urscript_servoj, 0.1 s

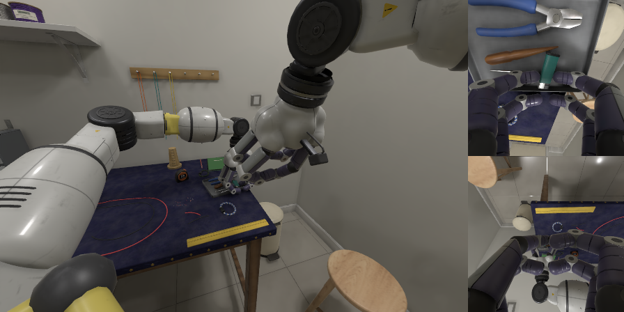R joints 140 5 -98 93 -59 66 125, 567 204 265, 29 32 -90, -78 63 -3, 0, tips 0 0 234, 29 18 173, -29 18 173, -29 -18 173. L joints -58 138 59 81 -64 84 3, 802 446 4, -2 -5 -100, 88 -47 0, 26, tips 29 26 210, 29 -25 211, -29 -21 210, -29 20 211. Torso joints 345. Camera 171 52 486, 77 52 -36, 56 -83 0
servoj([2.4506, 0.0935, -1.7096, 1.6285, -1.0304, 1.1475, 2.1858]) # right
rq_move(255) # right
set_thumb([0.000, 0.000, 0.234]) # right
set_index([0.029, 0.018, 0.173]) # right
set_middle([-0.029, 0.018, 0.173]) # right
set_ring([-0.029, -0.018, 0.173]) # right
servoj([-1.0138, 2.3999, 1.0344, 1.4063, -1.1252, 1.4581, 0.0496]) # left
rq_move(222) # left
set_thumb([0.029, 0.026, 0.210]) # left
set_index([0.029, -0.025, 0.211]) # left
set_middle([-0.029, -0.021, 0.210]) # left
set_ring([-0.029, 0.020, 0.211]) # left
set_torso([0.345])

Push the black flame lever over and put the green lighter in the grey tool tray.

set_index([0.029, 0.019, 0.174]) # right
servoj([-1.0148, 2.3997, 1.0338, 1.4067, -1.1255, 1.4565, 0.0495]) # left
rq_move(220) # left
set_thumb([0.029, 0.027, 0.210]) # left
set_index([0.029, -0.026, 0.211]) # left
set_middle([-0.029, -0.016, 0.210]) # left
set_ring([-0.029, 0.015, 0.211]) # left
